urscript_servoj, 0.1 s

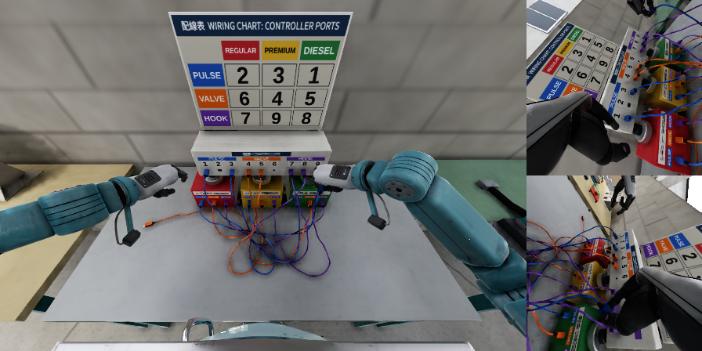R joints 31 44 -28 131 46 -72 -17, 450 -169 276, 43 -10 -90, 45 88 12, 0, tips 15 36 123, 17 57 125, 7 45 63. L joints 48 78 -63 137 17 -41 37, 448 246 284, 53 9 -84, -67 65 -36, 15, tips 15 -25 124, 15 -69 126, 6 -43 74. Torso joints 407. Base. Head 0 46. Camera 119 0 664, 69 0 -72, 0 -100 0
servoj([0.5358, 0.7622, -0.4946, 2.2800, 0.8038, -1.2603, -0.2899]) # right
rq_move(255) # right
set_thumb([0.015, 0.036, 0.123]) # right
set_index([0.017, 0.057, 0.125]) # right
set_middle([0.007, 0.045, 0.063]) # right
servoj([0.8397, 1.3556, -1.0977, 2.3957, 0.3045, -0.7217, 0.6519]) # left
rq_move(214) # left
set_thumb([0.015, -0.025, 0.124]) # left
set_index([0.015, -0.069, 0.126]) # left
set_middle([0.006, -0.043, 0.074]) # left
set_torso([0.407])
set_base([0.000, 0.000, 0.0000])
set_head([-0.0005, 0.8026])

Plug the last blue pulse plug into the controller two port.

servoj([0.6377, 0.6139, -0.6012, 2.2088, 0.7866, -1.3066, -0.3414]) # right
rq_move(254) # right
set_thumb([0.019, 0.046, 0.121]) # right
set_index([0.017, 0.048, 0.122]) # right
servoj([0.7698, 1.4339, -1.0890, 2.3962, 0.1888, -0.7838, 0.8103]) # left
set_index([0.015, -0.068, 0.125]) # left
